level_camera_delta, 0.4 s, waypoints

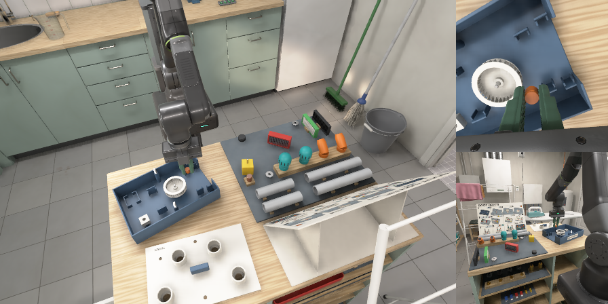R -166 688 546, 0 100 -1, 98 0 19, 15. Base. Camera 800, -4 74 67, 100 5 0

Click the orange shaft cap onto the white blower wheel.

R460509485500466501485 B500500500
